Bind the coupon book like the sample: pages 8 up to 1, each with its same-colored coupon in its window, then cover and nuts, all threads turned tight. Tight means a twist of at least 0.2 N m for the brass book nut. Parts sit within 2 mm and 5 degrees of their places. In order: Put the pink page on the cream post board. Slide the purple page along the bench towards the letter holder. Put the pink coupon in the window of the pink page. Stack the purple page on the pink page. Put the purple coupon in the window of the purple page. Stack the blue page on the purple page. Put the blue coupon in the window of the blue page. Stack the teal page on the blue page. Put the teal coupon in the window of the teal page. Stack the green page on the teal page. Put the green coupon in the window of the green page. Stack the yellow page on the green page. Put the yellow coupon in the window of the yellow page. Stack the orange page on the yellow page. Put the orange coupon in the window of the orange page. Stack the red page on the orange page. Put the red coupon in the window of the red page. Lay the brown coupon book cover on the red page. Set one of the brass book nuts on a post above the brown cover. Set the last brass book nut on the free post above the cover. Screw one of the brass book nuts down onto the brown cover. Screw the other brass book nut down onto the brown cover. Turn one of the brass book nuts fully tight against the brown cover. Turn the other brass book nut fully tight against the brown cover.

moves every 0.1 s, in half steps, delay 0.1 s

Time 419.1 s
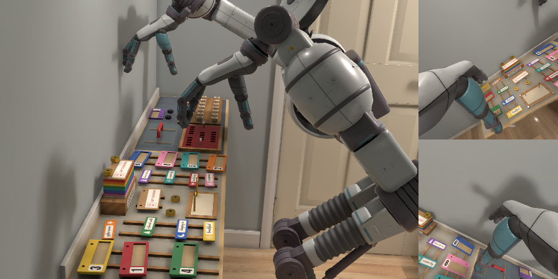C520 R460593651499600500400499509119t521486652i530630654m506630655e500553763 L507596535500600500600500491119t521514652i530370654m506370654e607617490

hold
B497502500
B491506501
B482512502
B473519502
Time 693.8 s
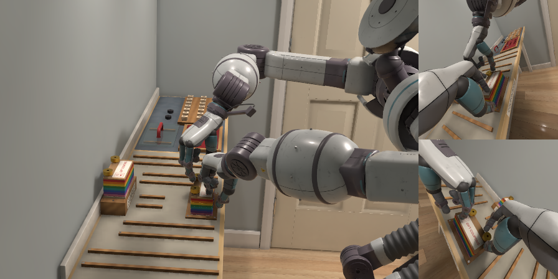C520 R498651587500600496415498447011t511536654i535578655m509555587e543599718 L509656559488596526552528419017t522468653i523416654m509446593e609589448

Rt505511499i497490498
Rt509511499i494489497
Rt510506500i495493498
Ri495493498 Li499500500
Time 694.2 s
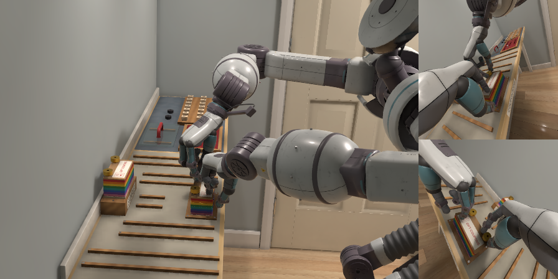C520 R498651587500600496415498447000t507544653i539570655m509555587e543599718 L509655559488596526552529419016t522468653i523417655m509446593e609589448

Rt510505499i494494497
Rt511505498i493494497
Rt513506498i493494497
Rt514507498i493493497
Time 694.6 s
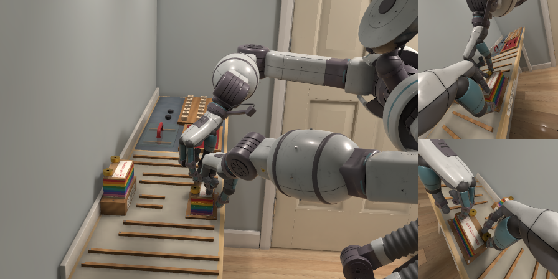C520 R498651587500600496415498447003t511541653i534573655m509555587e543599718 L509656559488596526552529419017t522468653i523416655m509446593e609589448

Rt513508497i493492496
Rt512510497i494491497
Rt510511497
Rt504500500i497500500
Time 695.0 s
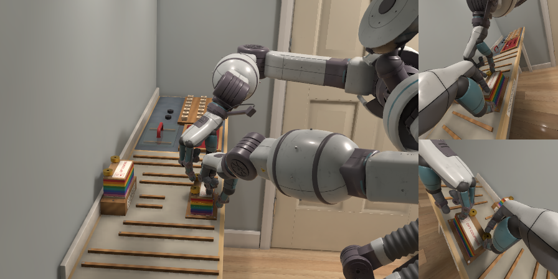C520 R498651587500600496415498447009t520537654i526577655m509555587e543599718 L509656559488596526552529419017t522468653i523416655m509446593e609589448

Rt502497499i499503499 Li500500499
Rt500496499i499504499
Rt495497499i503502499
Rt488500500i510499500
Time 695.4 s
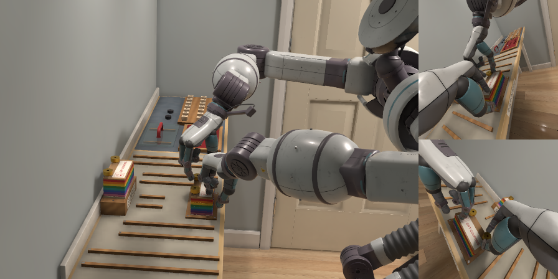C520 R498651587500600496415498447013t525534653i523580655m509555587e543599718 L509656559488596526552529419017t522468653i523416654m509446593e609589448

Rt483506500i516494500
Rt484509500i515492500 Li500500501
Rt492510500i508491500
Rt501510500i499490499
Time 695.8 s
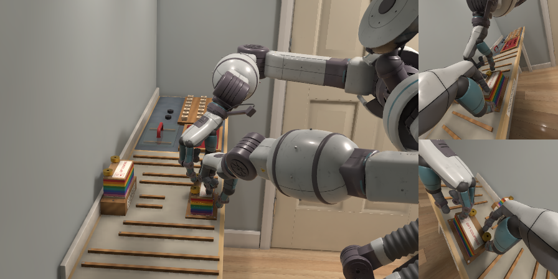C520 R498651587500600496415498447008t508537653i538576655m509555587e543599718 L509656559488596526552528419017t522468653i523416654m509446593e609589448

Rt508511499i494489497
Rt510507500i494492498
hold
Rt510506499i495494498
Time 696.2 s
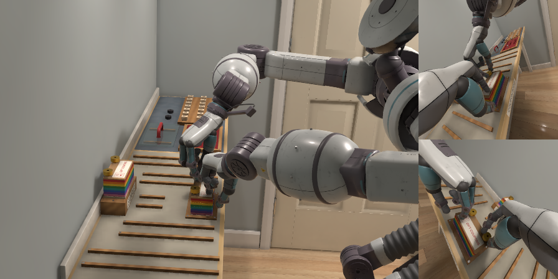C520 R498651587500600496415498447000t507544653i538569654m509555587e543599718 L509656559488596526552528419017t522468653i523416655m509446593e609589448

Rt511506498i495494497
Rt511506498i493494497
Rt512507497i493494496
Rt512508497i492493496
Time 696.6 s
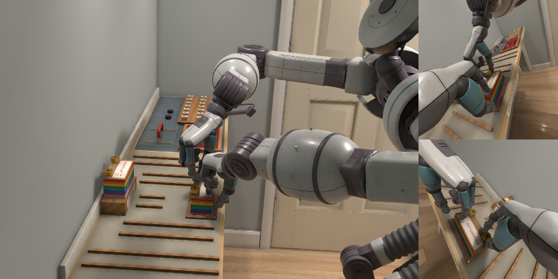C520 R498651587500600496415498447003t512540653i534573655m509555587e543599718 L509656559488596526552529419017t522468653i523416655m509446593e609589448

Rt512509497i494491497 Li499500500
Rt510510497i496490497
R500500500t505500500i497500500
Rt503497500i498503500
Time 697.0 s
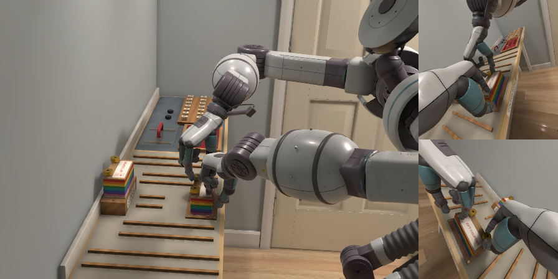C520 R498651587500600496415498447008t522537653i524577655m509555587e543599718 L509656559488596526552529419017t522468653i523416655m509446593e609589448

Rt502495500i499505500
Rt499496500i501503500
Rt492499500i508501500
Rt484504500i514496500
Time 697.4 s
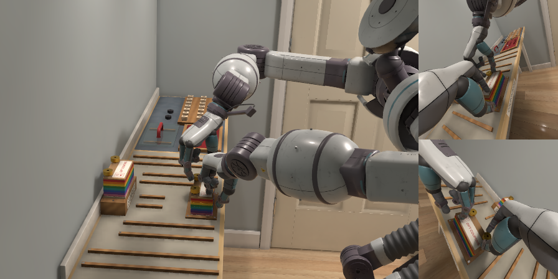C520 R498651587500600496415498447014t524533653i523581655m509555587e543599718 L509656559488596526552529419017t522468653i523416655m509446593e609589448

Rt482508500i516492500
Rt488509499i511491499
Rt498510499i503491499
Rt506511499i496490498
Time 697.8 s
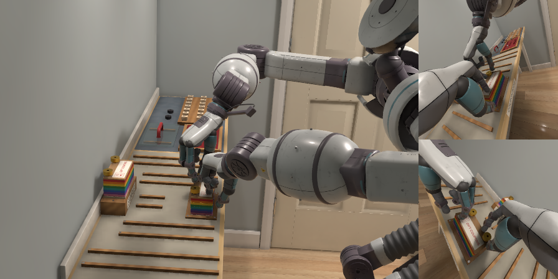C520 R498651587500600496415498447003t505540653i541573655m509555587e543599718 L509656559488596526552529419017t522468653i523416655m509446593e609589448

Rt509511499i493489497
Rt509506500i494493498
Rt509506500i495494498
Rt511505499i495494497
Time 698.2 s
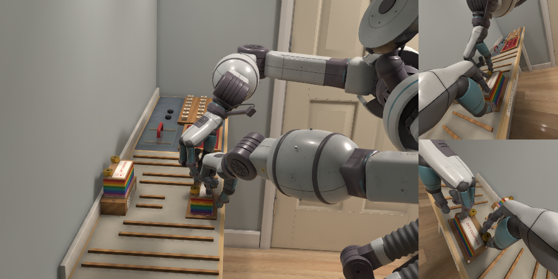C520 R498651587500600496415498447000t508544653i538570655m509555587e543599718 L509656559488596526552529419017t522468653i523416655m509446593e609589448

Rt512505498i494494497
Rt513506498i493494497 Li500501500
Rt513507498i492493497
Rt513509497i493492496
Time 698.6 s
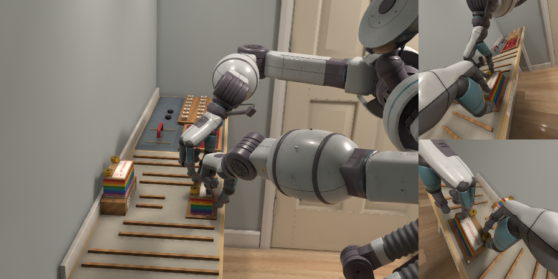C520 R498651587500600496415498447004t512540653i533574655m509555587e543599718 L509656559488596526552529419017t522468653i523416655m509446593e609589448

Rt512510497i495490497
Rt510511497
Rt505499500i499501500
Rt502496500i499504500
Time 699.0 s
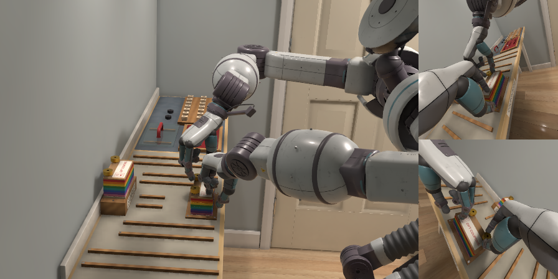C520 R498651587500600496415498447008t522537654i524577655m509555587e543599718 L509656559488596526552529419017t522468653i523416655m509446593e609589448

Rt500495499i499504499
Rt494497499i504502499
Rt487501500i512498500
Rt482507500i516494500
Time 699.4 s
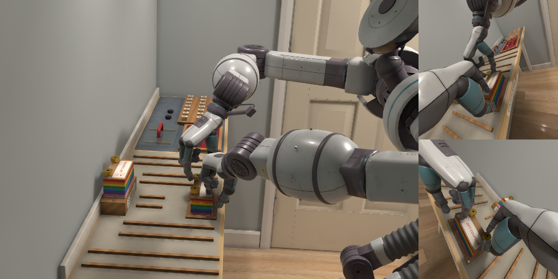C520 R498651587500600496415498447014t523533653i524581655m509555587e543599718 L509656559488596526552529419017t522468653i523416655m509446593e609589448

Rt485509500i514492500
Rt494510500i506491499
Rt503510500i498490499
Rt509511499i494488497
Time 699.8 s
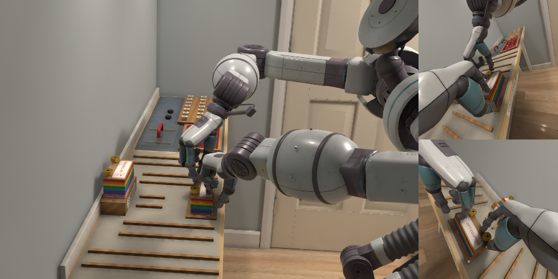C520 R498651587500600496415498447001t505542653i541572654m509555587e543599718 L509656559488596526552529419017t522468653i523416655m509446593e609589448

Rt510507500i494492498
hold
Rt510506499i495494497
Rt511506498i494494497
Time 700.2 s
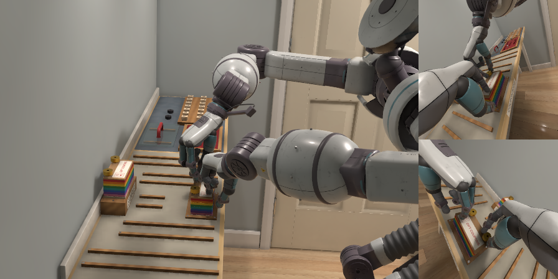C520 R498651587500600496415498447000t508543654i537571655m509555587e543599718 L509656559488596526552529419017t522468653i523416655m509446593e609589448

Rt513506498i493494497
Rt514506498i493493497
Rt514508497i493492496
Rt513510497i494491497
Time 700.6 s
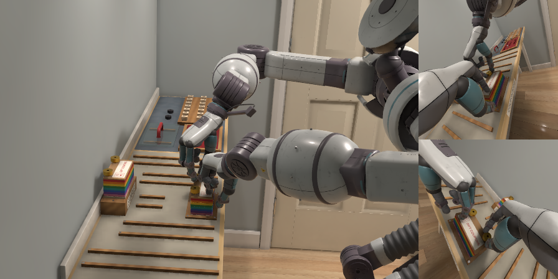C520 R498651587500600496415498447006t513539654i532575655m509555587e543599718 L509656559488596526552529419017t522468653i523416655m509446593e609589448

Rt510511497
Rt504500500i497500500
Rt501497500i498502500
Rt501496499i499504499
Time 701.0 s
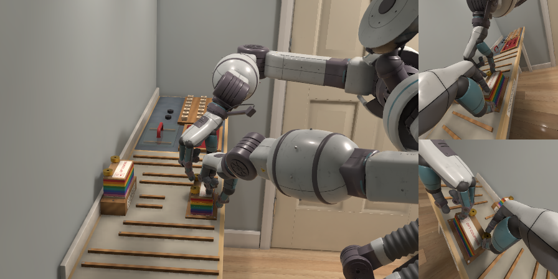C520 R498651587500600496415498447009t524537654i524578655m509555587e543599718 L509656559488596526552529419017t522468653i523416655m509446593e609589448

Rt497497499i502503499
Rt490500500i509500500
Rt483505500i514496500
Rt483509500i516492500
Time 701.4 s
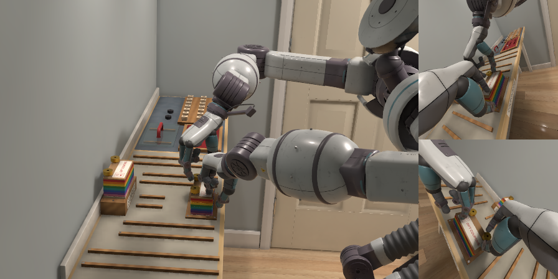C520 R498651587500600496415498447015t521533653i526581655m509555587e543599718 L509656559488596526552529419017t522468653i523416655m509446593e609589448

R498502499t490509500i509491500 Li500502500
Rt499510500i501490499
Rt507511499i495489498
Rt509511499i494489497
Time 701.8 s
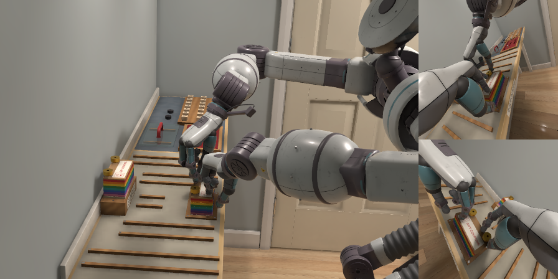C520 R498651587500600496415498447001t505542654i541572655m509555587e543600718 L509656559488596526552529419017t522468653i523416655m509446593e609589448

Rt510506499i495494498
Rt510505499
Rt511505499i494495497
Rt512506498i494495497
